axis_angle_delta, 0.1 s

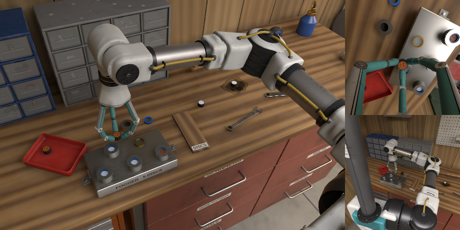R 579 120 88, 3 3 -100, -97 25 -3, 19, tips 0 -16 199, 14 8 199, -14 8 199. Camera 64 313 725, 56 -42 -72, -57 -82 4

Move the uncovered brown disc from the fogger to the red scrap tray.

position: 2.8 6.3 0.1; rotation: 0.12 -0.05 -0.99 27.3; gripper: 0.4; thumb: 0.0 0.7 -0.2; index: -1.0 -0.6 -0.4; middle: 1.1 -0.6 -0.4
